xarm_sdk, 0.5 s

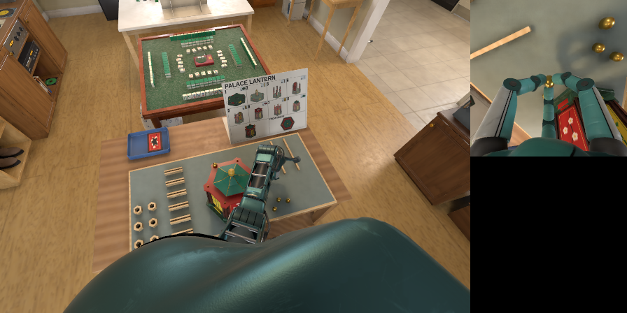R 356 -427 76, 1 0 -100, -31 95 -1, 13, tips 0 -14 152, 14 8 152, -13 7 152. Base. Head -37 57. Camera 86 -42 893, 44 -33 -84, -60 -80 0
arm.set_servo_cartesian([355.9, -426.8, 75.8, -179.7, 0.5, -162.1])
arm.set_gripper_position(72)
arm.move_thumb(0.0, -13.5, 152.2)
arm.move_index(13.6, 7.8, 152.0)
arm.move_middle(-12.6, 7.3, 151.6)
base.move(0.0, 0.0, 0.0)
head.move(-36.9, 57.1)

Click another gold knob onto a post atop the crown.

arm.set_servo_cartesian([425.1, -374.8, 193.3, -178.4, 1.3, -158.9])
arm.set_gripper_position(1)
arm.move_thumb(0.0, 0.5, 144.2)
arm.move_index(-5.0, -3.2, 140.9)
arm.move_middle(3.9, -2.2, 141.6)
